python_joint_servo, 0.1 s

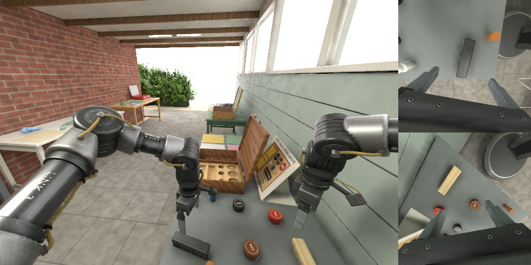R joints 126 21 -127 97 -63 31 -75, 549 -206 284, 0 0 -100, -85 53 0, 88. L joints 111 17 -121 98 -63 17 72, 540 159 182, 0 -1 -100, -99 13 0, 110. Torso joints 751. Base. Head 14 21. Camera 140 23 687, 91 23 -36, 24 -97 0
right.servo_j([2.195, 0.360, -2.212, 1.693, -1.108, 0.533, -1.310])
right.gripper.move(0.088)
left.servo_j([1.942, 0.304, -2.110, 1.709, -1.100, 0.296, 1.253])
left.gripper.move(0.110)
torso.move(0.751)
base.move(0.000, 0.000, 0.000)
head.move(0.246, 0.364)

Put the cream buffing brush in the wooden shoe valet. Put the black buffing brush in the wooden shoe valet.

right.servo_j([2.149, 0.387, -2.215, 1.671, -1.116, 0.493, -1.189])
left.servo_j([1.940, 0.305, -2.111, 1.710, -1.099, 0.293, 1.253])
torso.move(0.752)
